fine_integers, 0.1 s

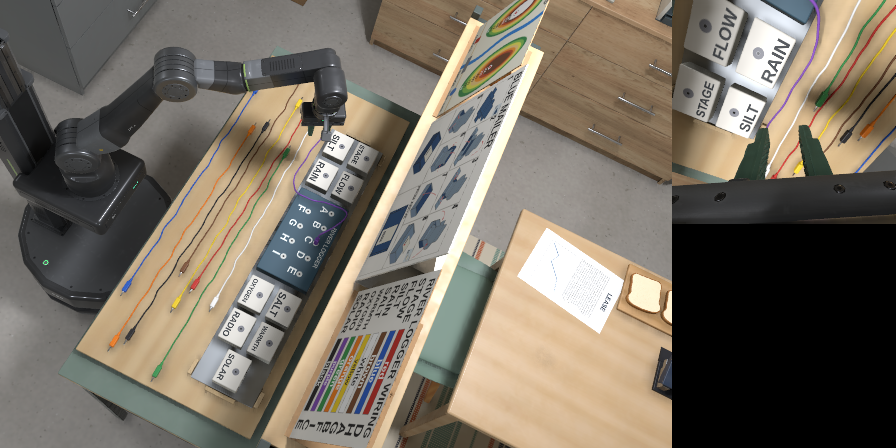R 639 287 174, -5 8 -100, -86 -52 0, 30. Base. Camera 859 -644 1667, -4 43 -90, 90 41 16
63898,28688,17377,-26930,15183,1227,2980,0,0,0

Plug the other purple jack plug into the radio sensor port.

63583,32146,16478,-24583,16548,3398,2980,4,-4,-3
